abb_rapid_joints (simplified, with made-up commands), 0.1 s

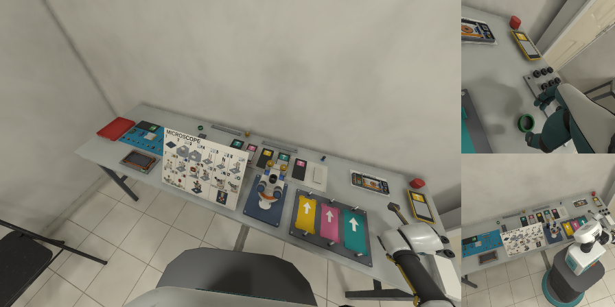R joints -13 45 78 8 -59 86, 300 -635 52, 0 0 -100, 24 -97 0, 50, tips 15 15 124, 24 79 125, 6 79 125, -10 40 66, -22 39 59. Torso joints 444. Base. Camera 67 2 783, 65 7 -76, 10 -99 0
MoveAbsJ [-13.1,45.3,77.5,7.5,-58.8,85.6], v10, fine, tool0;
g_MoveTo 49.6;
Set_thumb [14.7,14.7,124.1];
Set_index [23.9,79.3,125.1];
Set_middle [6.5,79.3,125.0];
Set_ring [-9.6,40.4,65.8];
Set_little [-21.5,39.4,59.4];
Set_torso [443.8];
Set_base [0.0,0.0,0.0];

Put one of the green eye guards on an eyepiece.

MoveAbsJ [-11.8,43.6,75.3,6.1,-57.7,85.1], v100, fine, tool0;
g_MoveTo 50.0;
Set_thumb [14.8,14.4,124.1];
Set_index [23.9,79.5,125.1];
Set_middle [6.4,79.4,125.0];
Set_ring [-9.6,40.4,66.0];
Set_little [-21.7,39.5,58.9];
Set_base [-0.1,0.1,0.0];
